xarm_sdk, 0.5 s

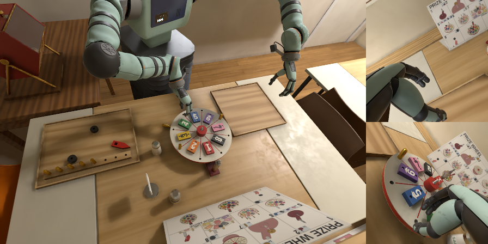R 422 -145 86, 6 -4 -100, 99 -11 6, 26, tips 13 20 105, 18 58 105, 3 58 105. L 622 193 192, -7 -29 -96, -97 26 -1, 57, tips 13 -4 104, 18 -74 105, 4 -74 105. Base. Camera 765 -479 706, -40 39 -83, 62 78 7
right.set_servo_cartesian([422.4, -145.1, 86.0, 176.6, 1.7, 83.7])
right.set_gripper_position(270)
right.move_thumb(12.6, 20.1, 104.5)
right.move_index(18.0, 58.3, 105.3)
right.move_middle(3.4, 58.3, 105.4)
left.set_servo_cartesian([622.5, 192.7, 192.0, -179.7, -17.2, -105.0])
left.set_gripper_position(605)
left.move_thumb(12.7, -4.2, 104.3)
left.move_index(17.7, -74.2, 105.0)
left.move_middle(3.7, -74.3, 105.4)
base.move(0.0, 0.0, 0.0)

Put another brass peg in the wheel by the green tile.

right.set_servo_cartesian([416.5, -213.1, 113.7, 176.9, 1.0, 77.4])
right.set_gripper_position(268)
right.move_thumb(12.7, 19.5, 104.5)
right.move_index(17.8, 58.9, 105.8)
right.move_middle(3.5, 58.4, 105.4)
left.set_servo_cartesian([622.4, 192.7, 192.2, -179.7, -17.2, -105.0])
left.set_gripper_position(610)
left.move_thumb(12.8, -4.2, 104.2)
left.move_index(17.6, -74.4, 105.0)
left.move_middle(3.8, -74.5, 105.4)
